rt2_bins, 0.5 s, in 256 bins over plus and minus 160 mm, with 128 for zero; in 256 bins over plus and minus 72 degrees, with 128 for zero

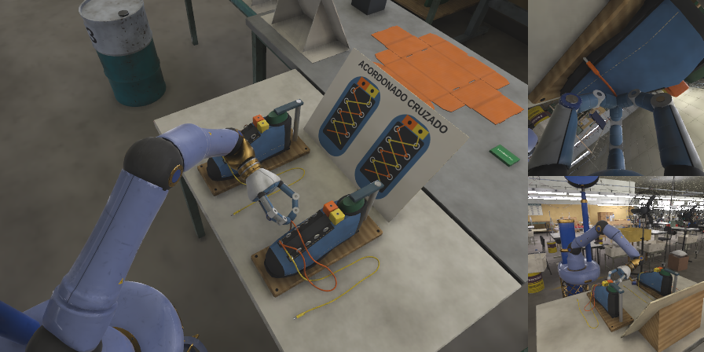R 555 69 100, 15 -92 -36, 30 -31 90, 0, tips 0 -7 133, 7 4 134, -5 3 134. Base. Camera 279 -277 856, 31 53 -79, 86 -50 0

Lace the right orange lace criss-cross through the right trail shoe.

0 124 152 168 130 132 131 255 128 128 128 128 128 128 128 128 128 128 128 128
